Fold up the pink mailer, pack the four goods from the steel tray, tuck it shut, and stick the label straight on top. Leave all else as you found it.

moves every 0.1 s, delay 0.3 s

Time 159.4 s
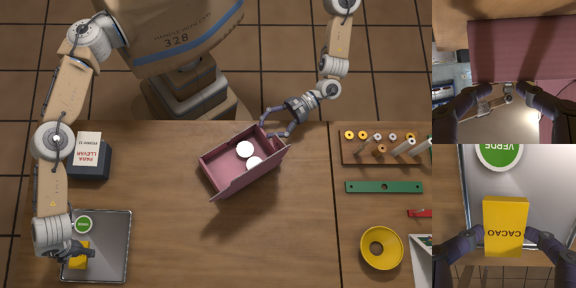C572 R403805266500599489600500499044t500469646i500531647e398724328 L543803362417520449552499415027t500522645i500478646e597755450

R547490538501489500500e496487504
R550491540501488500500e504487501
R552492542501487499500e512487498
R556492543502486499500e519487496
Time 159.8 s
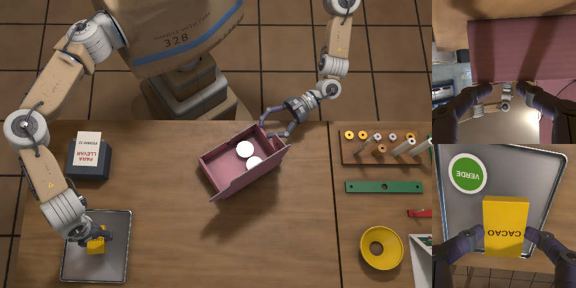C572 R419800279501599489599501512044t500469646i500531647e391718331 L543803362417520449552499415027t500522645i500478646e597756450

R556493543502485499500e527488494
R557494544501484500500e535486494
R555496542501484500500e538486495
R553497539502484500500e541490496
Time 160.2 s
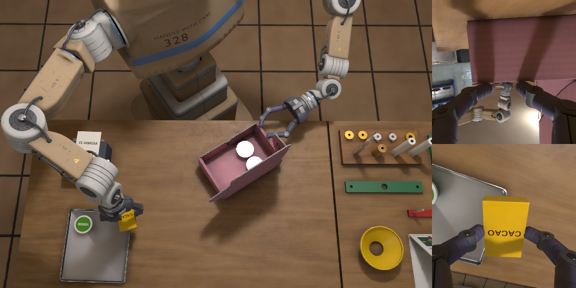C572 R442796296503599489595501531044t500469646i500531647e398713330 L543803362417520449552499415027t500522645i500478646e597755450

R551498537502483500500e544492498
R549498535501481499500
R548499531501477499500
R550499529501471500500
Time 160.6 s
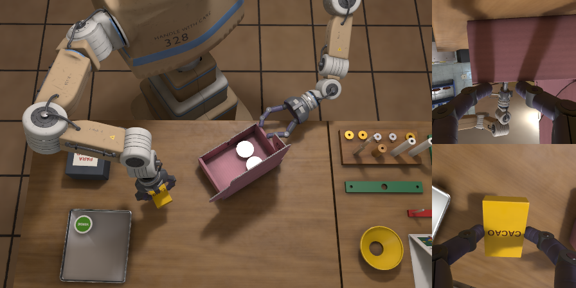C572 R466795313505599490585501553044t500469646i500531647e415707329 L543803362417520449552499415027t500522645i500478646e597756450

R551500526501467500500
R549500523500467500500
R546500521500472499500
R543502519500479499500
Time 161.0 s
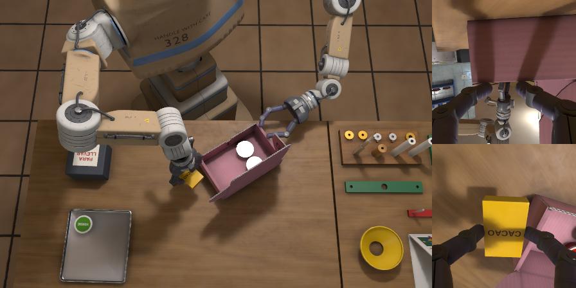C572 R487795326508600494558501581044t500469646i500531647e434706331 L543803362417520449552499415027t500522645i500478646e597756450

R539508515500489499500
R533517512500496499500
R520525507
R508529503
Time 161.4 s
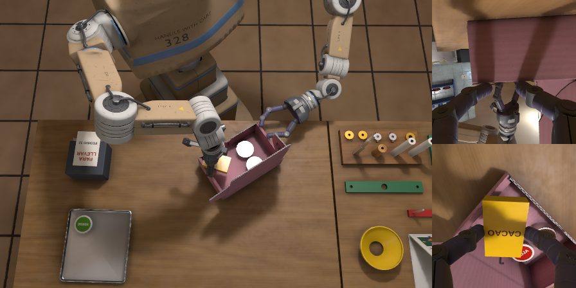C572 R505796334509600497526500596044t500469646i500531647e448707335 L543803362417520449552499415027t500522645i500478646e597756450

R500528500
R498525500
R498519500
R499512500
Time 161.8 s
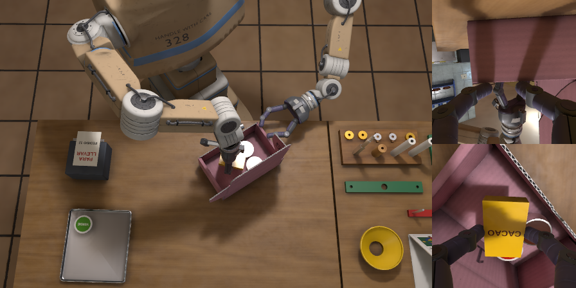C572 R516806337509600498523500597044t500469646i500531647e458715339 L543803362417520449552499415027t500522645i500478646e597756450

R499508500
R498506500
hold
hold
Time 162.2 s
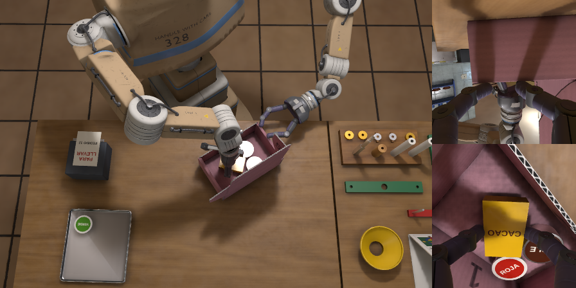C572 R516816337510599498523500597044t500469646i500531647e460722338 L543803362417520449552499415027t500522645i500478646e597756450

R499499501
hold
hold
hold
R498499500
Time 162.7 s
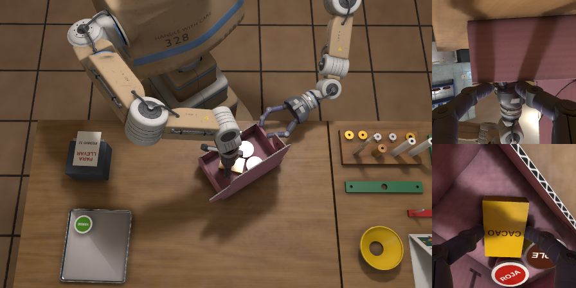C572 R516817337510599498523500597044t500469646i500531647e460722338 L543803362417520449552499415027t500522645i500478646e597756450

R497499499
hold
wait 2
Rt500506499i500491498
Rt500501500i500498500
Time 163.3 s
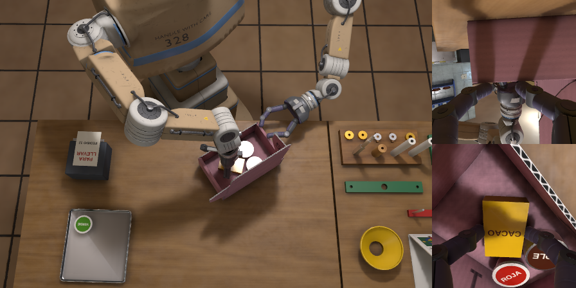C572 R515817337510599498523500597047t500468646i500532647e459722338 L543803362417520449552499415027t500522645i500478646e597756450

Rt500498500i500501500
Rt500496500i500503500
Rt500495500i500505500
Rt500496500i500505500
Ri500502500
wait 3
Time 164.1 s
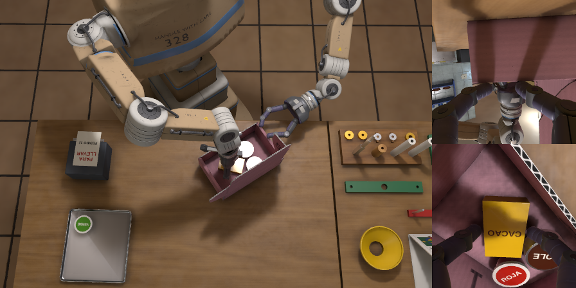C572 R515817337510599498523500597056t500463646i500536647e459722338 L543803362417520449552499415027t500522645i500478646e597756450

R499496501
R499488501
R498477501
R494463501e493474501
R490457500500501500500
R482465497500504500500
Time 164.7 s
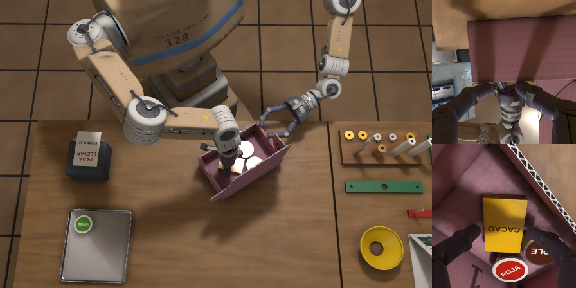C572 R515812337510599497523500597056t500463646i500536647e458719338 L543803362417520449552499415027t500522645i500478646e597756450

R473477493501509501500
R464487487501520501500
R457492481501532501500
R452494477501541500500
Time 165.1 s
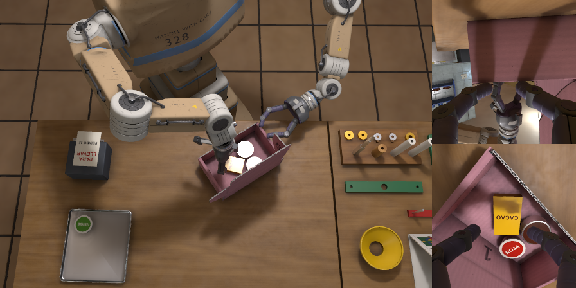C572 R508798336510599497529500596056t500463646i500536647e450709336 L543803362417520449552499415027t500522645i500478646e597755450

R448495474501545500500e459494491
R447497473500544500500e460492495
R449498475499540501500e463498496
R450499477498533502500e466499498
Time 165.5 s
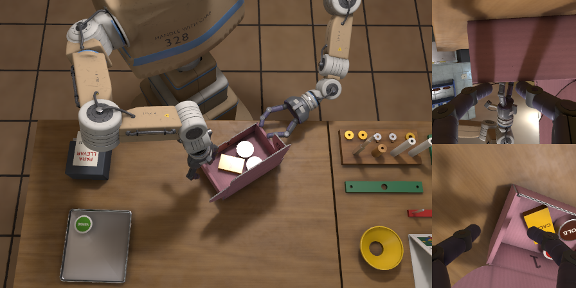C572 R491795327508599494571499571056t500463646i500536647e437709330 L543803362417520449552499415027t500522645i500478646e597755450

R451500479497528502500e470496501
R451501480495525503500e472497502
R451502480494523503500e473502502
R449504480493523504500e474507501
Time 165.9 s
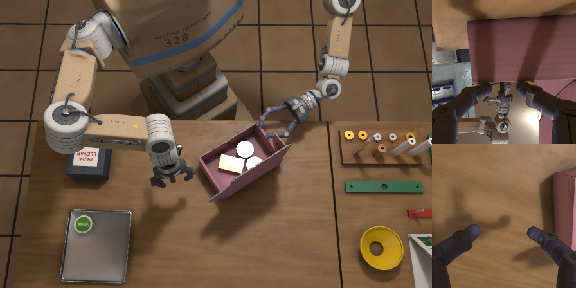C572 R466795315501599488598501518056t500463646i500536647e416706329 L543803362417520449552499415027t500522645i500478646e597755450

R449504481493522504500e477507502
R448505481491521505500e477506503
R450506482490519505500
R452506482490518505500
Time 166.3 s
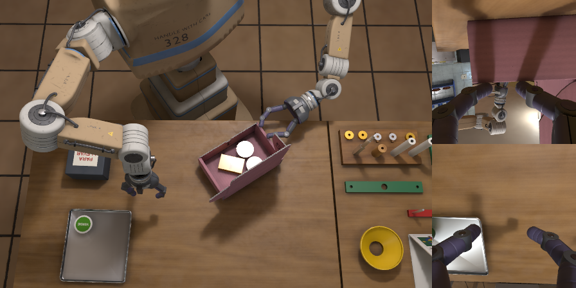C572 R444797305491598480598505483056t500463646i500536647e403708330 L543803362417520449552499415027t500522645i500478646e597756450

R453506483490517505500
R456506484489516504500
R458506485489515503500
R462505486490513503500e489508503
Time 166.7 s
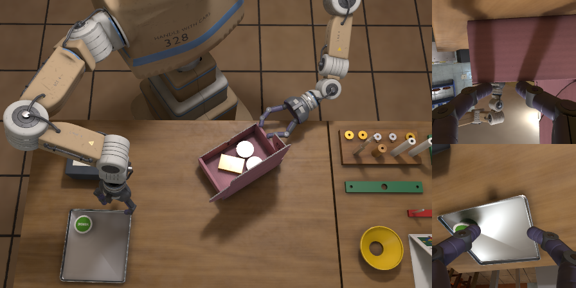C572 R425800298480594472591507459056t500463646i500536647e395711331 L543803362417520449552499415027t500522645i500478646e597756450

R466504488491511503500
R472503491492509502500
R478502493494507501500
R489500497496504501500
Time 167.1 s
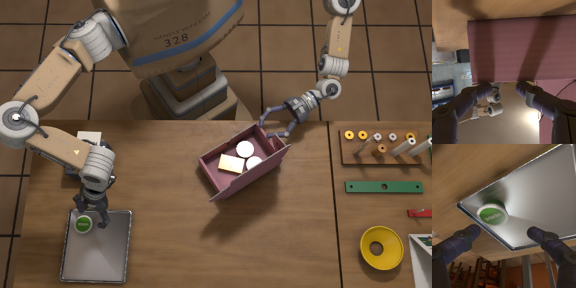C572 R405803290468587463578503438056t500463646i500536647e386716334 L543803362417520449552499415027t500522645i500478646e597756450

hold
hold
hold
hold
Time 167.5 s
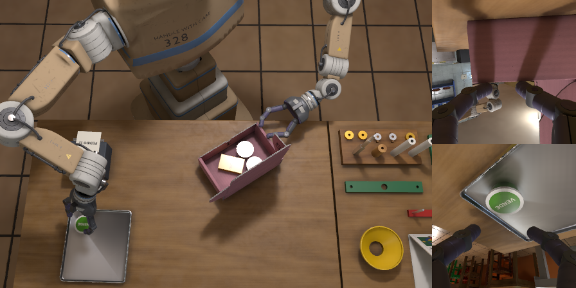C572 R399804288464585461574500433056t500463646i500536647e384718335 L543803362417520449552499415027t500522645i500478646e597756450

hold
R502498501
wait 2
R500506501t500498500i500502500
R500514501t500492500i500508500
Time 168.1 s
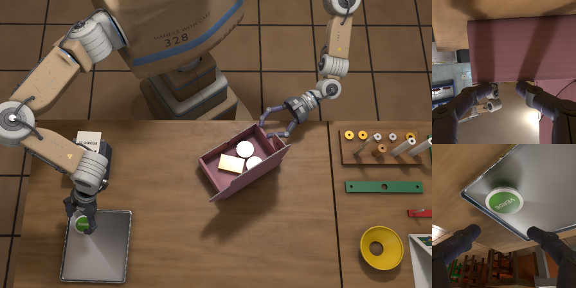C572 R400804288464585461574500433056t500463646i500536647e384718334 L543803362417520449552499415027t500522645i500478646e597756450

R500518501
R501518501
R500516501
R500514501e501512498
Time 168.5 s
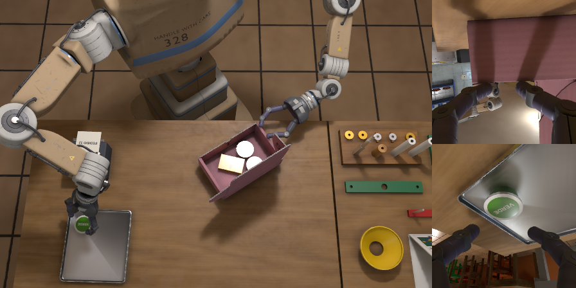C572 R400807288464585461574500433062t500460646i500539647e385720333 L543803362417520449552499415027t500522645i500478646e597756450

R500510502e500510499
R500508502e501508499
R500504501e502503499
hold
